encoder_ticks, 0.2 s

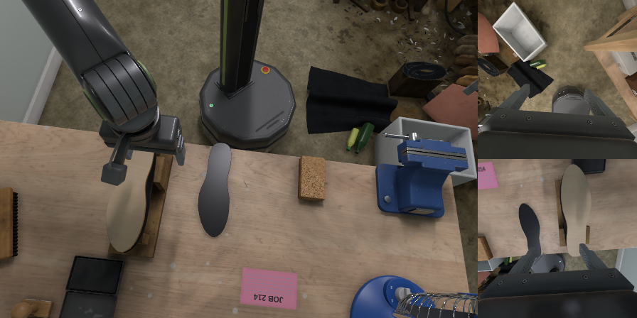R joints -21 91 94 -91 68 -136, 342 -616 207, 1 -2 -100, -70 -71 0, 87. L joints 44 8 52 10 -95 5, 641 234 75, 0 0 -100, 0 -100 0, 110. Torso joints 892. Camera 571 -645 729, -23 27 -94, 63 78 7
1806,3086,3120,1018,2825,502,87,2547,2144,2644,2162,965,2106,110,892

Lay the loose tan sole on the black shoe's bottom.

1805,3091,3125,1024,2825,506,87,2547,2144,2645,2162,964,2106,110,892
